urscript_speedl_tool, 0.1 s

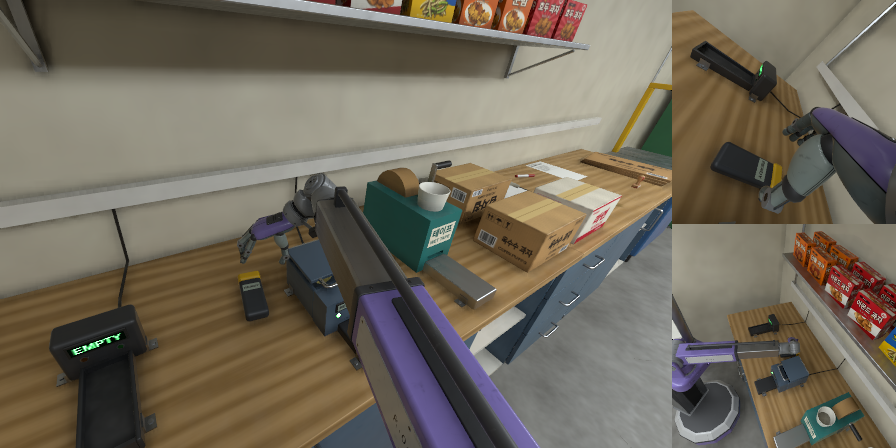R -148 483 597, -16 99 3, -97 -15 -20, 80, tips 15 0 122, 21 95 122, 4 95 123, -13 95 120, -28 95 102. Camera 632, 4 52 85, 100 -8 0

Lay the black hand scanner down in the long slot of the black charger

speedl(in_tool([-0.032, 0.067, 0.141, 0.34, 0.16, -0.56]), a=5)
rq_move(36)
set_thumb([0.000, 0.000, 0.000])
set_index([0.000, 0.000, 0.000])
set_middle([0.000, 0.000, 0.000])
set_ring([0.000, 0.000, 0.000])
set_little([0.000, 0.000, 0.000])
